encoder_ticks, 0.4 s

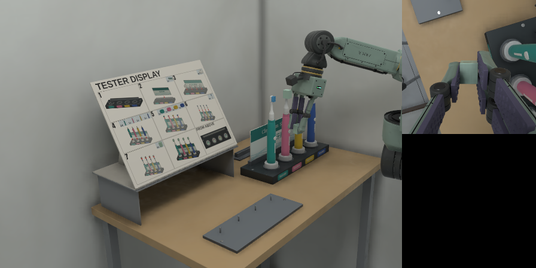R joints 85 107 -56 121 -50 93 -25, 559 -46 1047, 9 25 -96, 96 -29 2, 18. Torso joints 613. Base. Camera -83 1053 1442, 66 -69 -31, -73 -68 -4
3015,3270,1408,3427,1477,3107,1760,18,613,0,0,2048

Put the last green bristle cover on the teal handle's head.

3024,3325,1468,3381,1472,3097,1941,0,614,0,0,2048
